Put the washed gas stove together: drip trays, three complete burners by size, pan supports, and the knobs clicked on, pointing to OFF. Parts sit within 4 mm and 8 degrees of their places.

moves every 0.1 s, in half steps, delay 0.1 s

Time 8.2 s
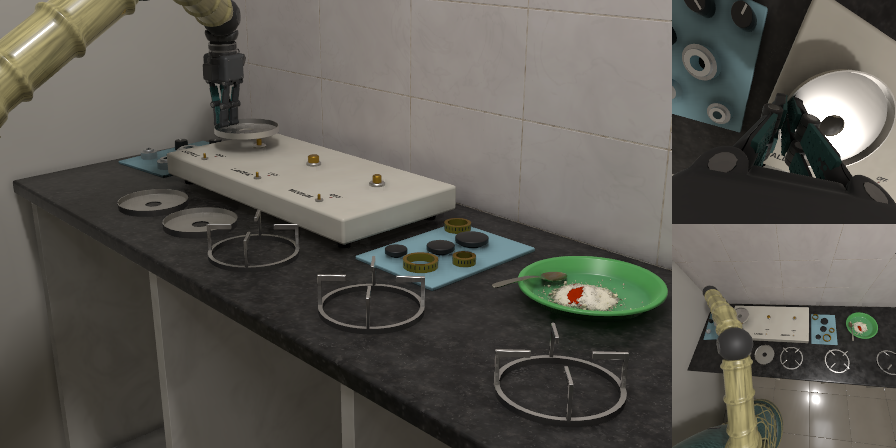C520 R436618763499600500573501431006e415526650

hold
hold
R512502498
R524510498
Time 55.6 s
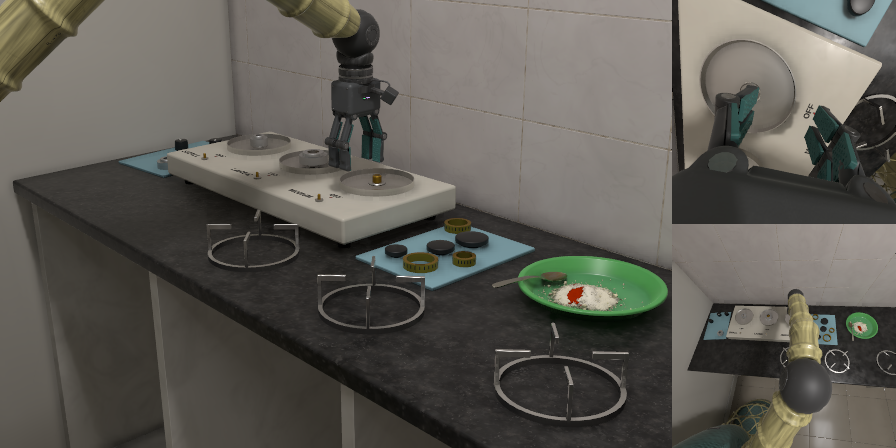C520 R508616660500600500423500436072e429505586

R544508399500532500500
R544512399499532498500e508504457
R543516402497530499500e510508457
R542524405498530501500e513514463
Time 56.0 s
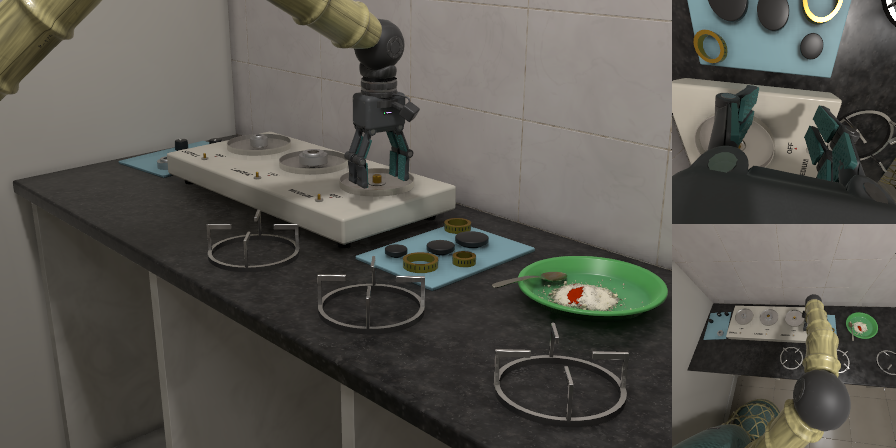C520 R518618638500600501411500455072e430506576

R542534407500530500500e515518466
R539546411499528498500e517522470
R537552415499526498500e520526475
R531548425497522499500e520526479
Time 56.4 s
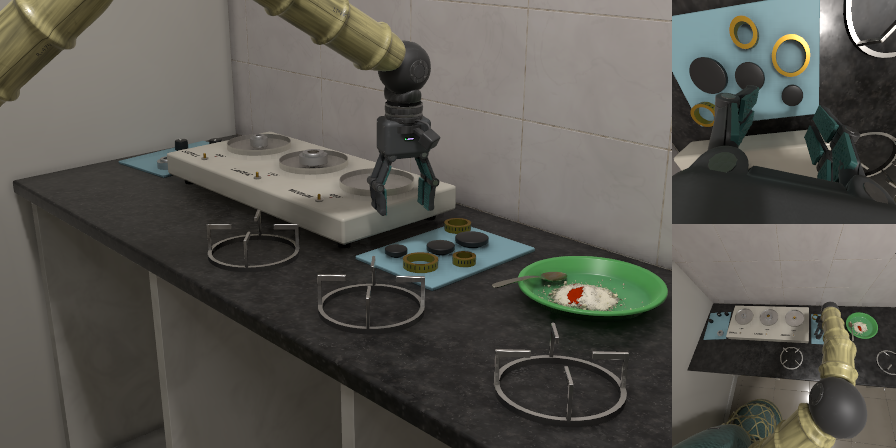C520 R526624620500600501404500473072e434510567

R524536445499518498500e516522484
R513520467499512498500
R502506487
hold
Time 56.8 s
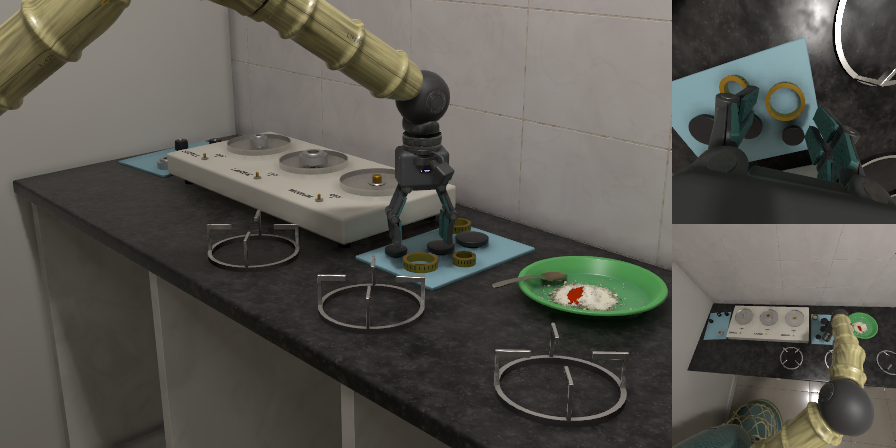C520 R532633606500600500401500489072e437514564

hold
R498500501
R500506500
R498514501
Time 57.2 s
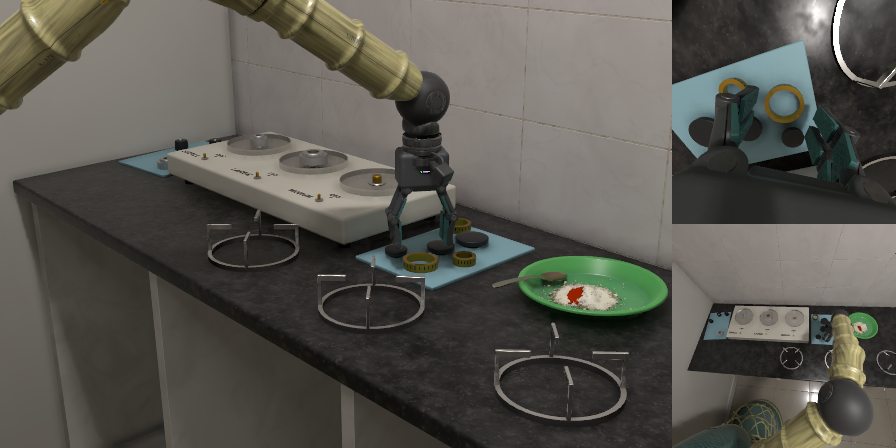C520 R532634605500600500401500490072e437514564

R498524501
R498532501
R498534501
R498528501
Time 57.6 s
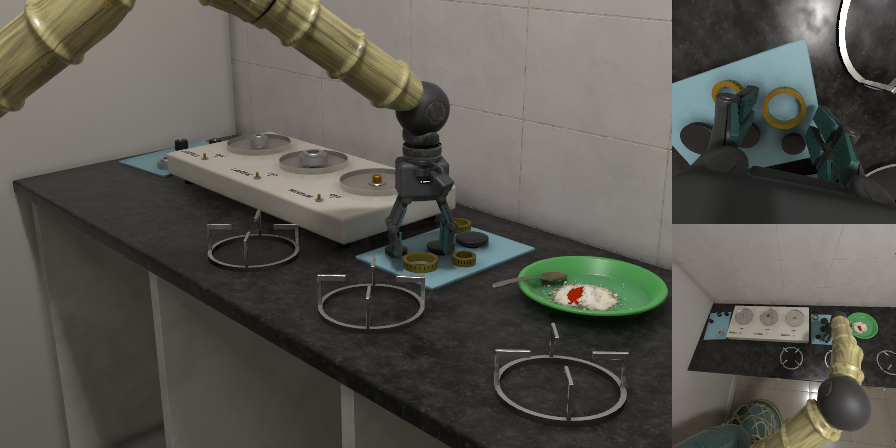C520 R532639605500600500401500490072e439516565

R500516500
hold
R497500499
hold
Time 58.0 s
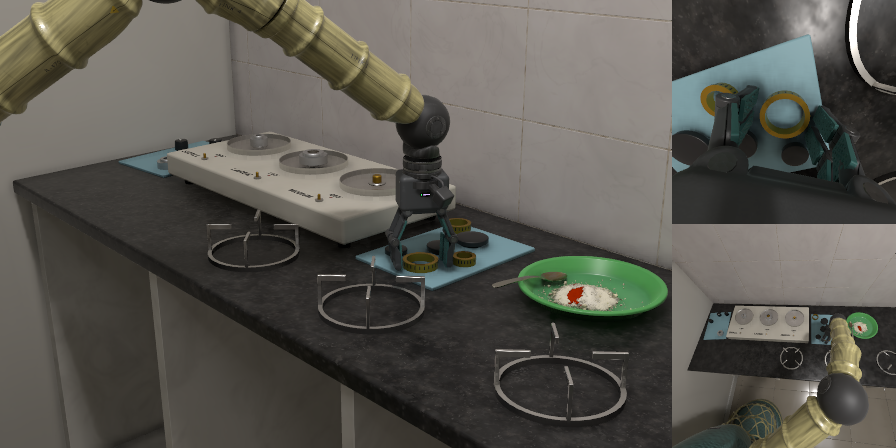C520 R533643605500600500401500490072e440518566

R498498501
R498498501500500500478
R498498501
hold
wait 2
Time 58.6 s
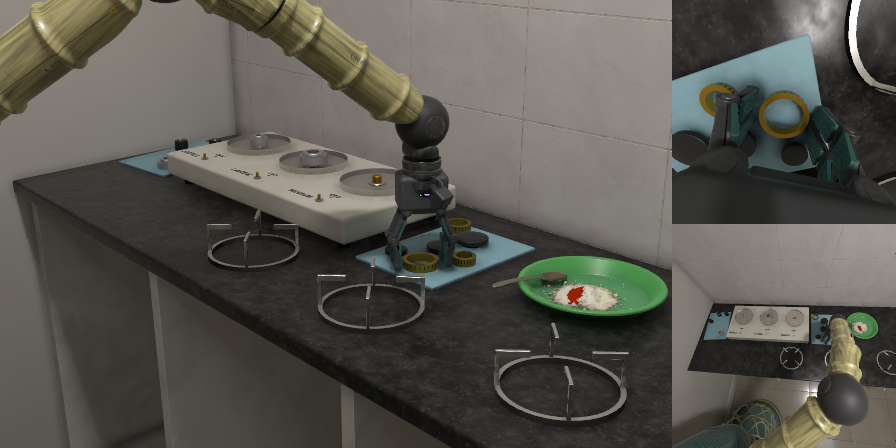C520 R532643605500600500401500490072e440518566

hold
hold
hold
R498488501
R499468503
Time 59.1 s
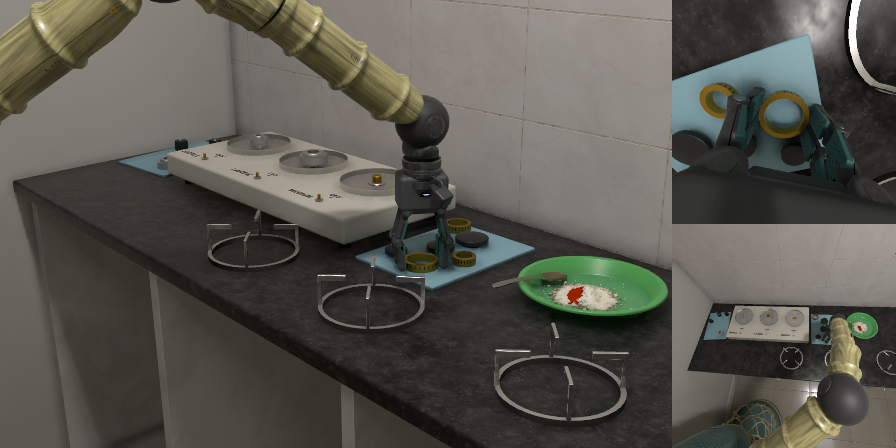C520 R532643605500600500401500490058e440518566

R493444516500496500500e483478494
R481424539500490500500e475466500
R469422563500486500500e472462516
R465428580500482500500e474464526
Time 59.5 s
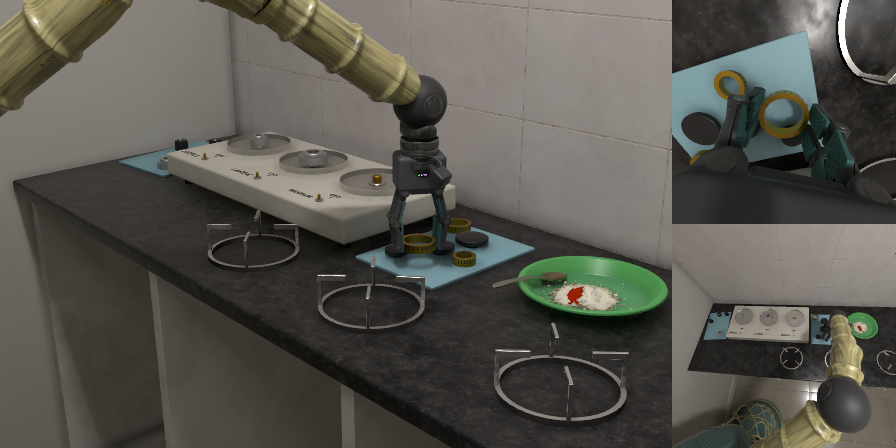C520 R531635607500600500401500488058e437513565

R460442587498480501500e478470533
R457452591500478500500
R458464595501478502500
R455472599501478502500
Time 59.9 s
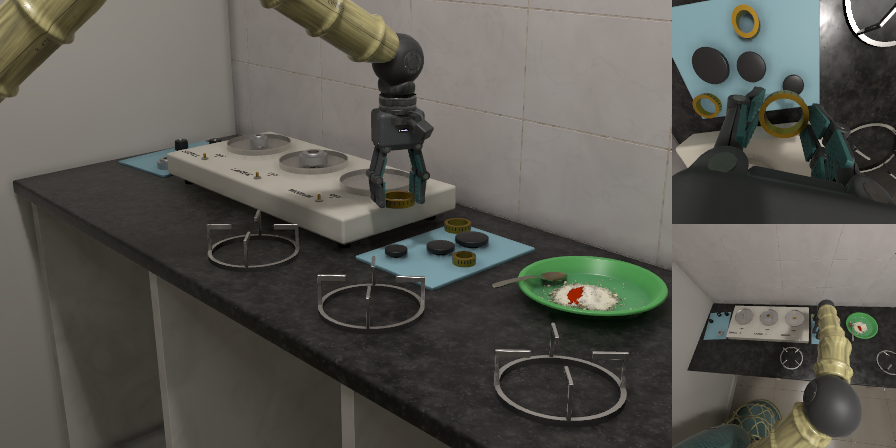C520 R523620627501600499404500472058e431506572

R455478599500476500500e490492543
R455484599500476500500e490496540
R454486602503476501500e492498546
R456490601503478501500e494500550
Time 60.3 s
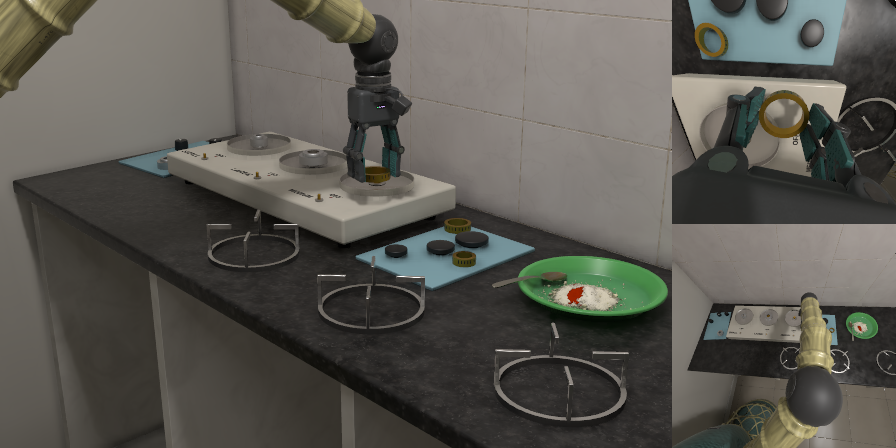C520 R513615648500600499410500456058e428504582

R454490602500476500500e492500551
R453492600500476500500e493504552
R453492600500476500500e491506553
R453492600502476499500e492508555
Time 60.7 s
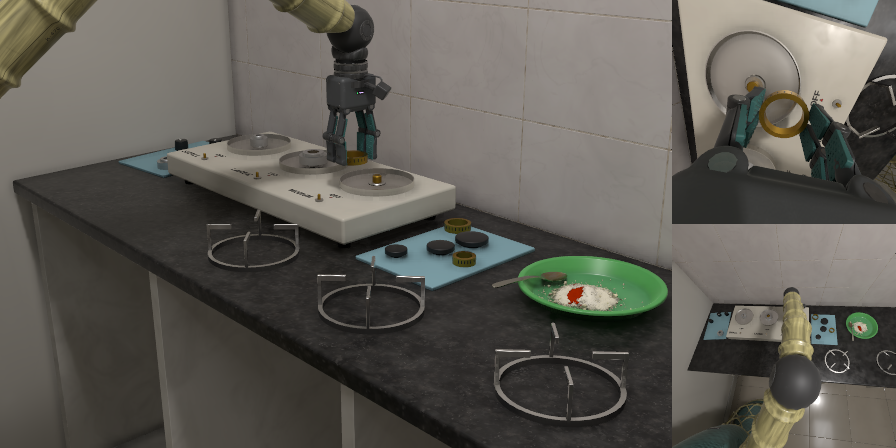C520 R505614668500600499418500442058e427504594

R454492602503476501500e491510558
R454496602501476502500e492512560
R453506600500478500500e494518563
R455514599502478499500
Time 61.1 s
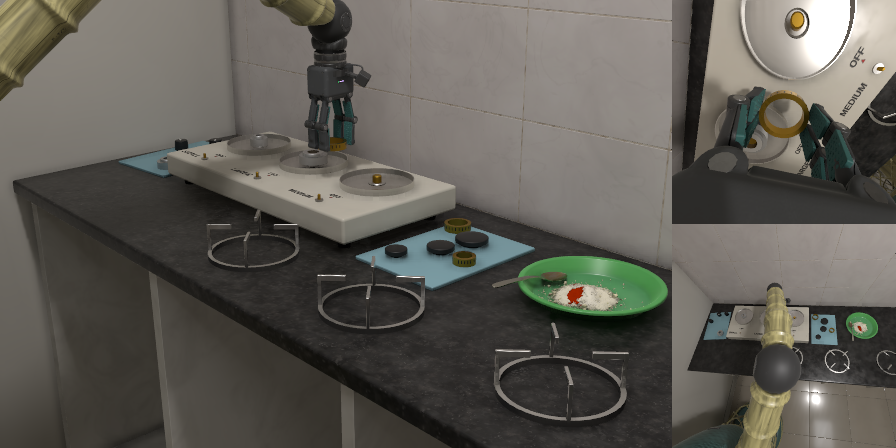C520 R494613692500600500432500427058e425506607

R462518586502480499500
R473516561500484500500
R484510537
R494504513
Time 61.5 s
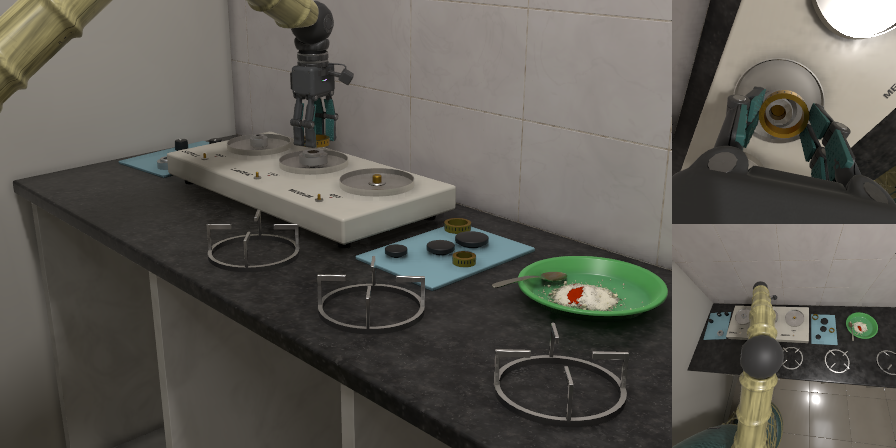C520 R487616710500600499443499418058e423511620

hold
R499498498502498499500
hold
R500498500500500500500
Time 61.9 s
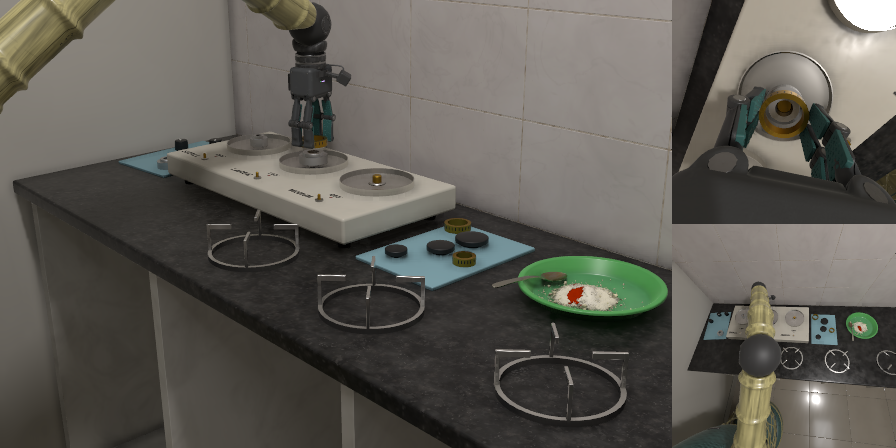C520 R486617712500600500444500417058e423511621

R501502502494500506500
R500510504482500513500
R502518508478500515500
R499518507
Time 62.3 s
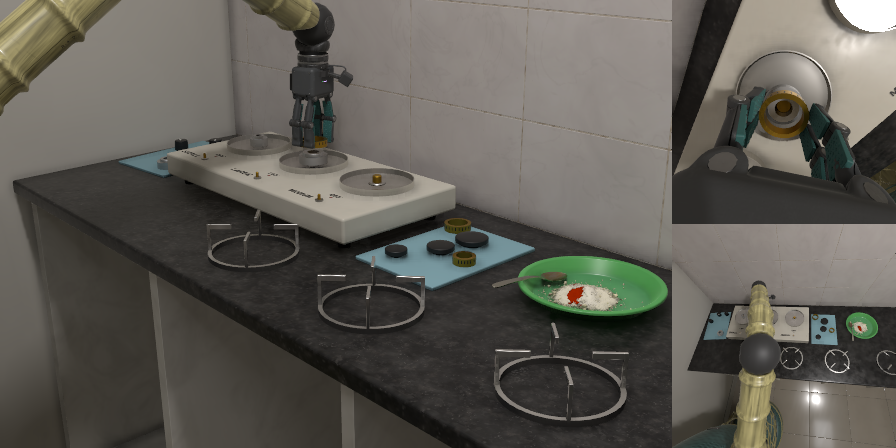C520 R486618712496600494445493417058e424515625

R497510499499500498500e506506499
R495502491509500492500e502484476
R493504492514500492500
R495508496516500491500
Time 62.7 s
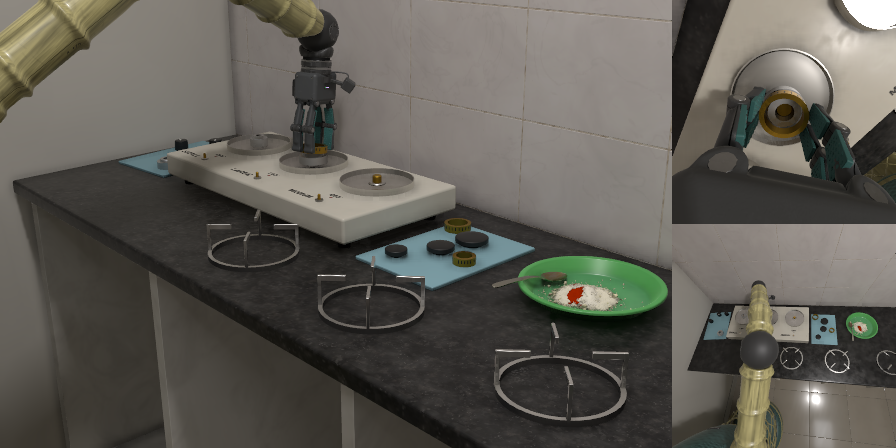C520 R486621713495600492445490417058e425517626

R497506499513500490500
hold
hold
R500500500
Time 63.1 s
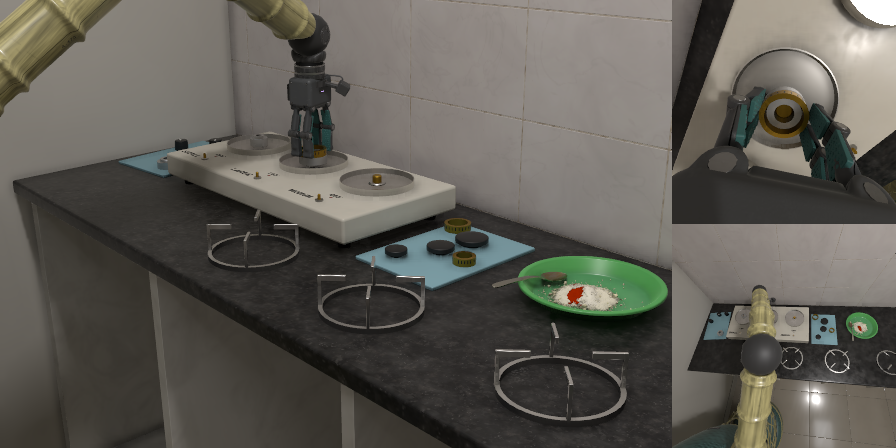C520 R485622712501600500444501417058e424513622

hold
R500500500500500500514
hold
R498500501
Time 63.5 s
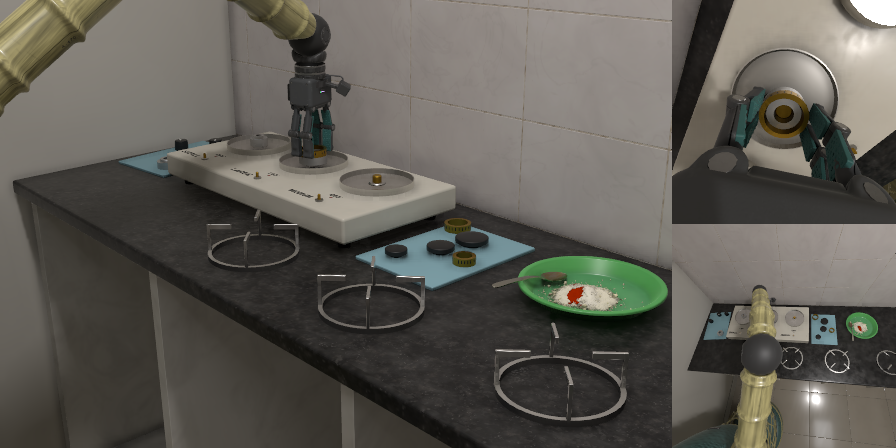C520 R485622712500600500444500417064e425513622

hold
R499496498
R500490500
R500478500
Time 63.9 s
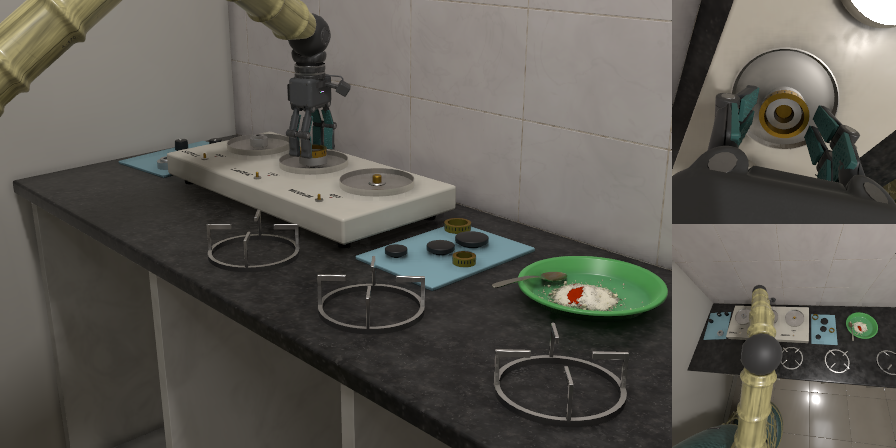C520 R485622712500600500444500417072e425513622

R502462496500500500503
R512454484500496500503
R535462460500488500500e516494459
R557476438500482500500e530504444
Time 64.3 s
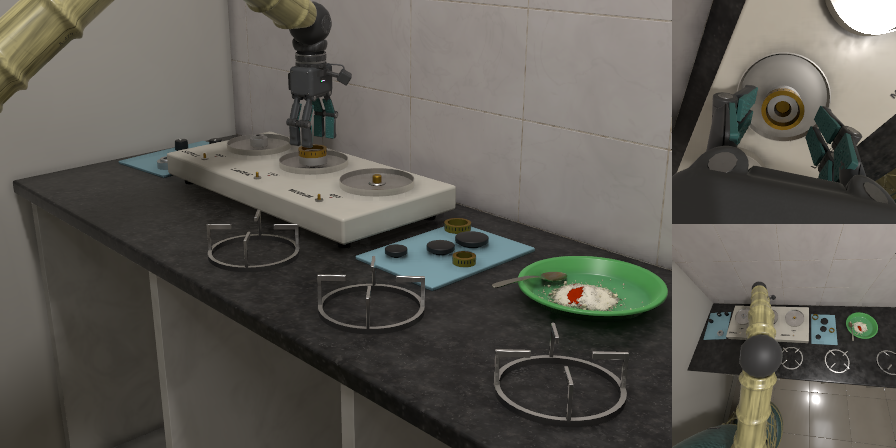C520 R486616711500600500445500417075e423511619

R570488421501480502500e537510435
R573496417500478500500e537514435
R573502417500476500500e538520437
R574506416500476500500e537524440
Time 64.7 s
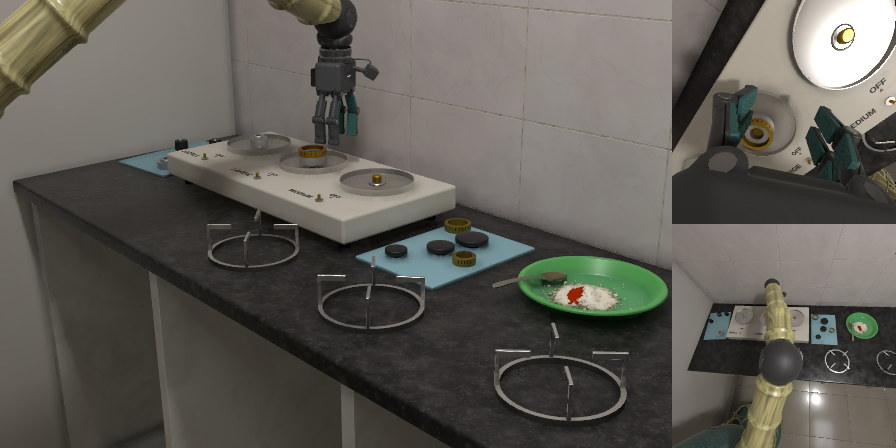C520 R498612697500600500456500410075e430512606

R574510416500476500500e535526444
R573510417499478498500e531526446
R574508416499478498500e532530447
R573508417499476498500e531532450
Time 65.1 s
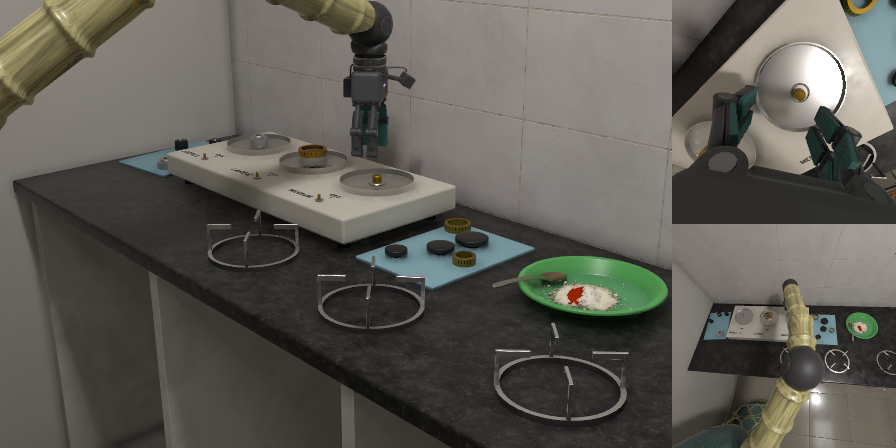C520 R516614677500600500475500403075e438518593

R573508417500476500500e529534454
R573508417500476500500e528536456
R573508417499478498500e527538459
R573514417499478498500
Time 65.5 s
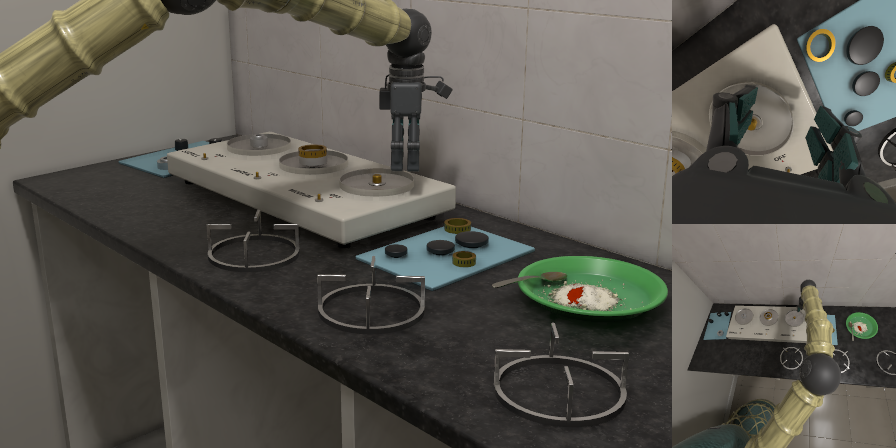C520 R532616658499600500493500400075e445525583

R569528419499478498500
R564540427499480498500
R557552438499482498500
R547556448500484500500
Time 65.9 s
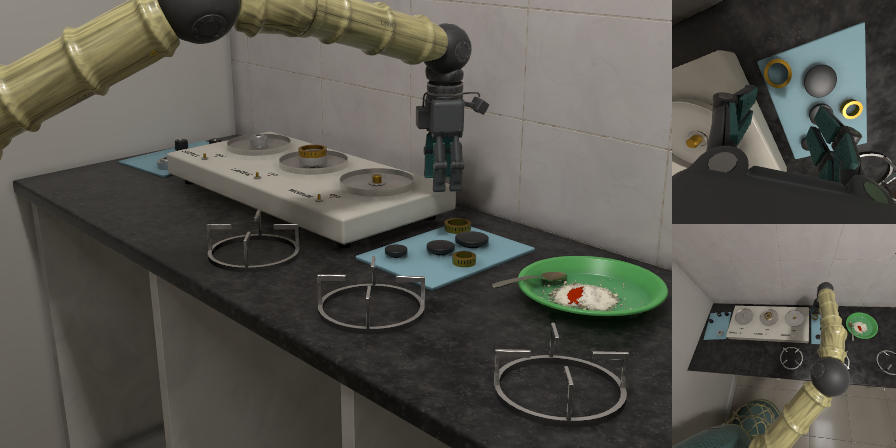C520 R546620643500600500507500400075e450535576

R536550459500488500500
R528538468499492498500e513534490
R517522481501494497500e508522491
R507512489e505512493
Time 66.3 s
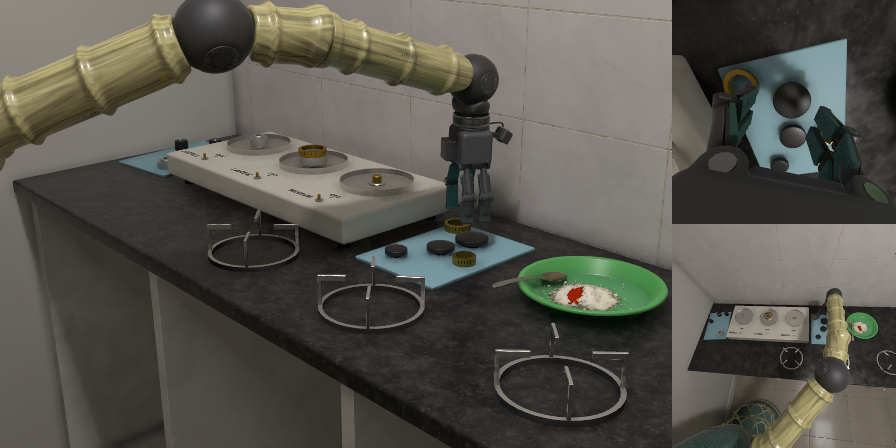C520 R556632632499600500518500402075e455545574

Re502504499
hold
hold
hold
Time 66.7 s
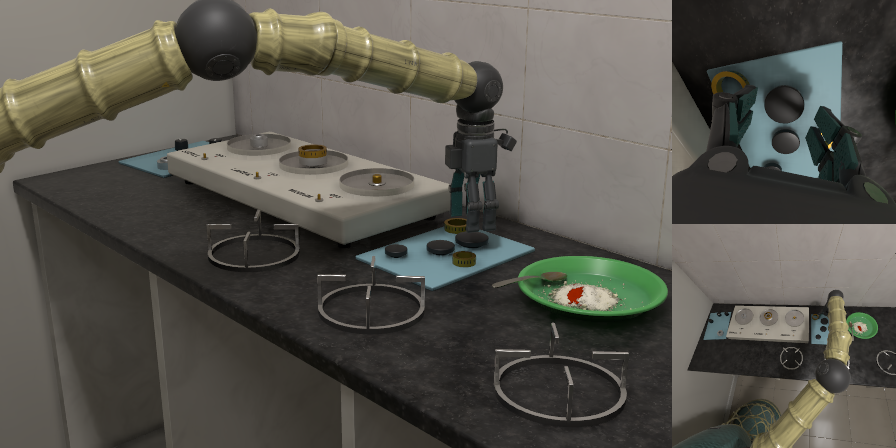C520 R557634629500600500520500402075e455546573

hold
R500514500
R500530500
R500538500
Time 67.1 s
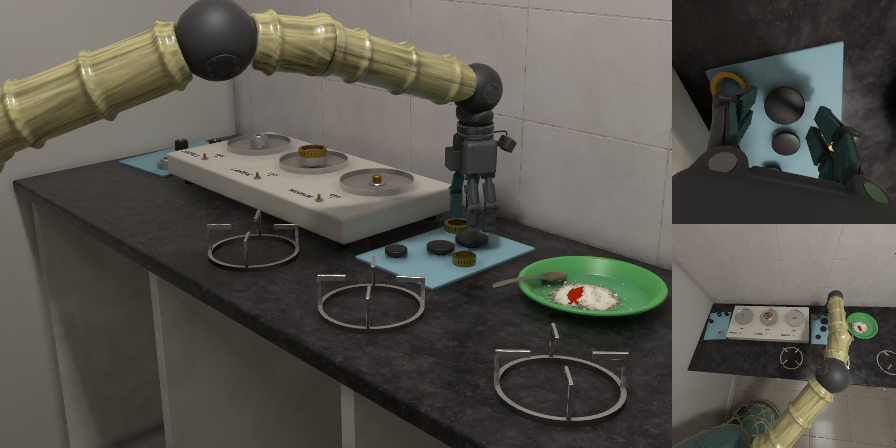C520 R557636629500600500520500402075e455547574

R500534500
R498518501
hold
hold
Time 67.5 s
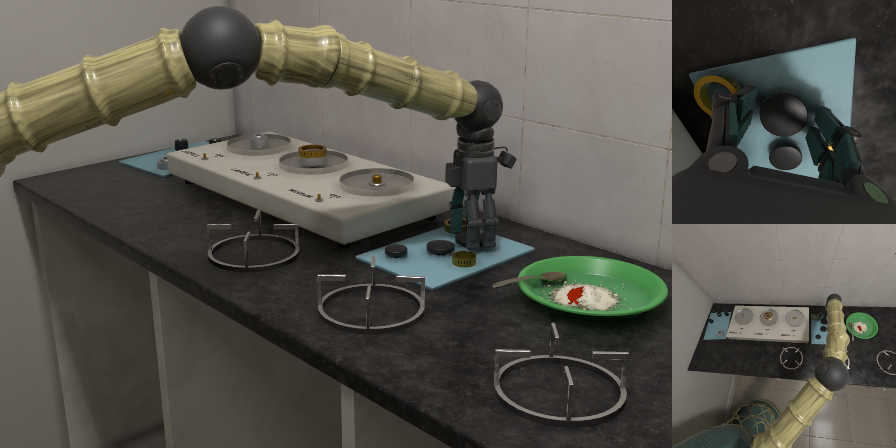C520 R558642629500600500520500402075e456550574

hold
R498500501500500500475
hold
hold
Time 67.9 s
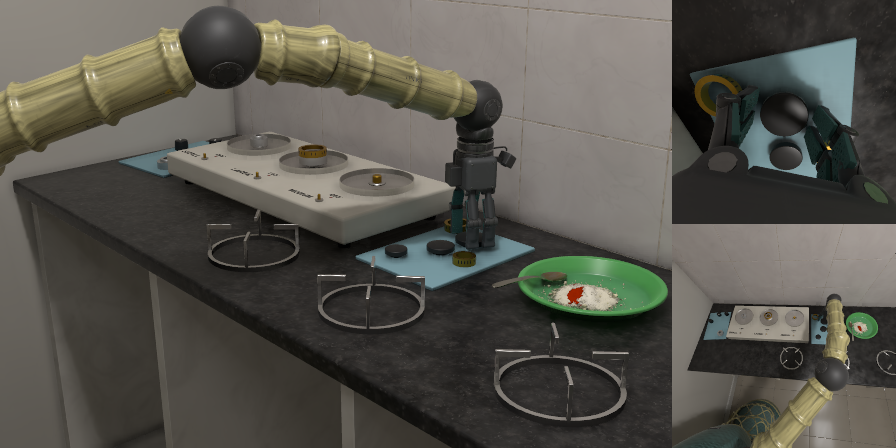C520 R558642630500600500520500402062e456550574

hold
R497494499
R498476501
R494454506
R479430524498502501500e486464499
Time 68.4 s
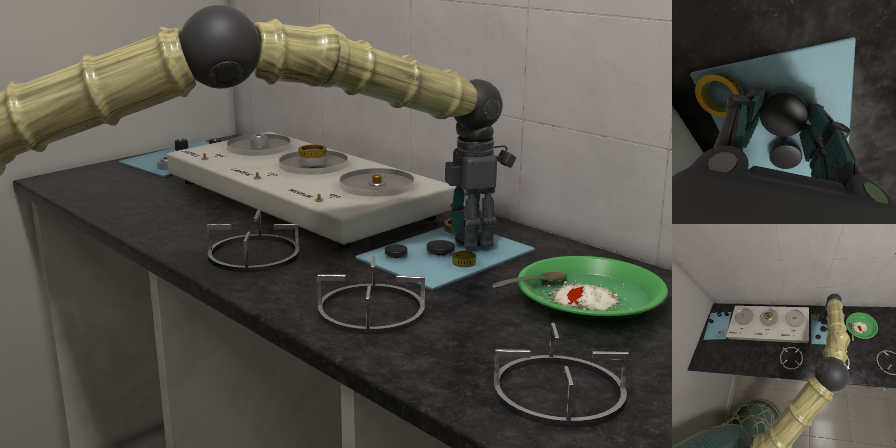C520 R558641629500600501520501402058e456549574

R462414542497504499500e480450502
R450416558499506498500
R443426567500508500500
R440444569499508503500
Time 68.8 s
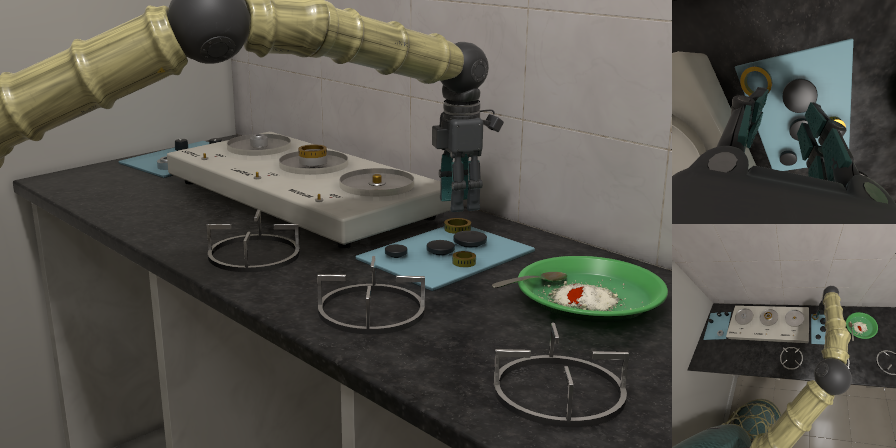C520 R551625637501600500517500401050e452539575

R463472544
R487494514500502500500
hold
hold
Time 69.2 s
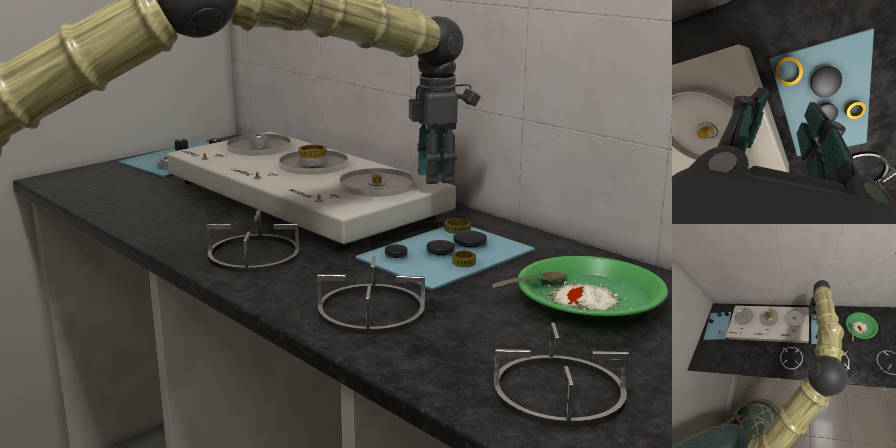C520 R543618647501600499513499401050e448532578

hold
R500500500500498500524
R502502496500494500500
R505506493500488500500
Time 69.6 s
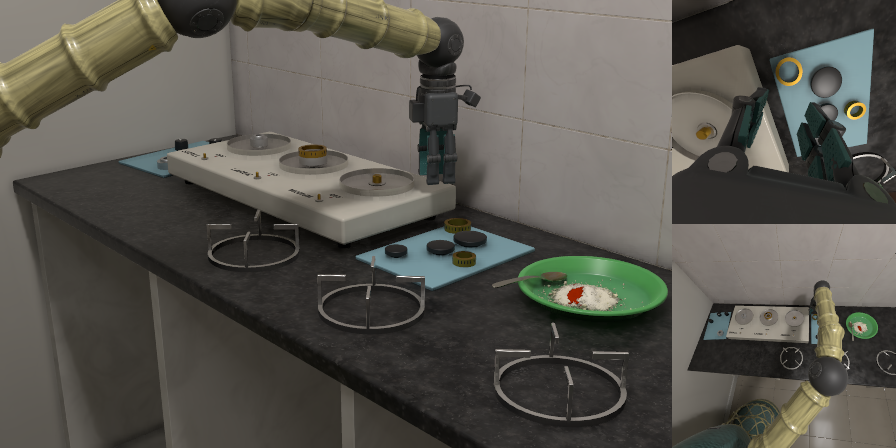C520 R543618647501600500514500401056e449532578

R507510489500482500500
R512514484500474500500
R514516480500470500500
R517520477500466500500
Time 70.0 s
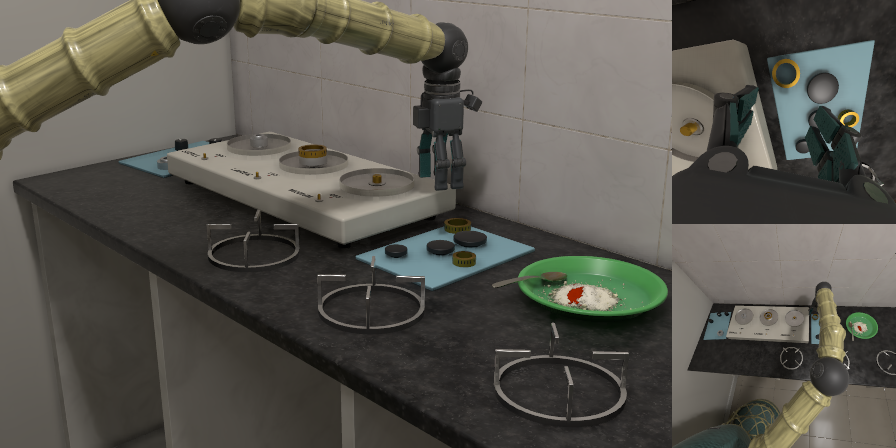C520 R545620645500600500524500403074e450534576

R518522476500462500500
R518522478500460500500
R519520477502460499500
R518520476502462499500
